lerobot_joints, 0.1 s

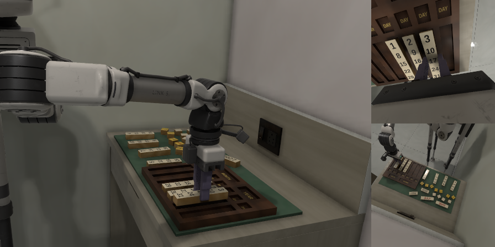R joints 99 108 -91 117 106 -81 16, 571 -277 56, 0 0 -100, 1 -100 0, 24. Torso joints 519. Camera 240 -971 437, 36 89 -28, 93 -36 5
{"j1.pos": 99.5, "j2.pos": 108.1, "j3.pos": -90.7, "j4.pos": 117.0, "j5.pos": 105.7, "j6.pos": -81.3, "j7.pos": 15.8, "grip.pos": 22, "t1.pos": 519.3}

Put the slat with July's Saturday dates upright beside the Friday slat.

{"j1.pos": 99.4, "j2.pos": 107.6, "j3.pos": -91.3, "j4.pos": 117.2, "j5.pos": 105.0, "j6.pos": -80.9, "j7.pos": 16.0, "grip.pos": 14, "t1.pos": 519.4}
